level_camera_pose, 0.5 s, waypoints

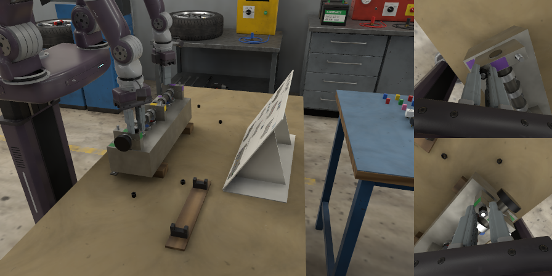R -206 436 836, 0 100 0, -78 0 -63, 22. L -166 437 1238, 0 100 0, 62 0 -79, 13. Base. Camera 627, 0 49 87, 100 0 0
R448609459500600500422500437022 L459609559500600500562500421013 B500500500

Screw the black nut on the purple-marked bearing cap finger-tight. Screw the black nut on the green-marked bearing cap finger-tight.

R448609459500600500419500442000 L459609559500600500561500421000
